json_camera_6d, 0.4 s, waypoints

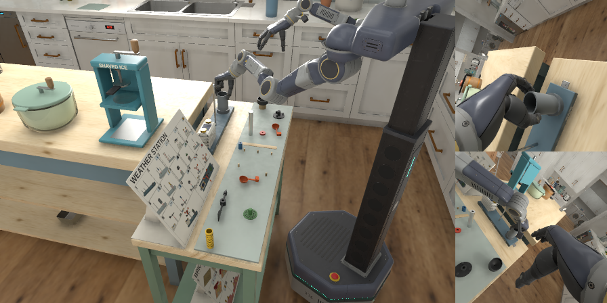R 212 -493 1609, -15 81 57, -97 0 -25, 96, tips 15 -12 123, 21 106 124, 4 106 125, -13 107 122, -28 104 102. L -23 -281 1676, -18 89 42, 72 41 -57, 47, tips 15 -15 124, 23 -77 125, 7 -78 125, -10 -43 56, -22 -41 51. Base. Camera 1705, -2 -80 -61
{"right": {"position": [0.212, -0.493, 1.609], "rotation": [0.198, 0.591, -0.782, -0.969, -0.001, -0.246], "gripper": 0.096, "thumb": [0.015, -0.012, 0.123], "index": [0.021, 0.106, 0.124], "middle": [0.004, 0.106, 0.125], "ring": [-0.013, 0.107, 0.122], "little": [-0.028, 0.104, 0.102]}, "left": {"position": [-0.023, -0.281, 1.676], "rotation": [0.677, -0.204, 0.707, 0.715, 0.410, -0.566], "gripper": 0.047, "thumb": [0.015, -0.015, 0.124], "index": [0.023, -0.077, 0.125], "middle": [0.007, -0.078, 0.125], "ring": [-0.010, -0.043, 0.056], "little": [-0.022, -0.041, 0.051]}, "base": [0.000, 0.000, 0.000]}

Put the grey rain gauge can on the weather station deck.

{"right": {"position": [0.212, -0.493, 1.609], "rotation": [0.198, 0.591, -0.782, -0.969, -0.001, -0.246], "gripper": 0.096, "thumb": [0.015, -0.012, 0.123], "index": [0.021, 0.106, 0.124], "middle": [0.004, 0.106, 0.125], "ring": [-0.013, 0.107, 0.122], "little": [-0.028, 0.104, 0.102]}, "left": {"position": [-0.024, -0.275, 1.681], "rotation": [0.677, -0.204, 0.707, 0.715, 0.411, -0.566], "gripper": 0.032, "thumb": [0.016, -0.036, 0.120], "index": [0.022, -0.066, 0.123], "middle": [0.006, -0.068, 0.123], "ring": [-0.010, -0.043, 0.056], "little": [-0.021, -0.041, 0.052]}, "base": [0.000, 0.000, 0.000]}
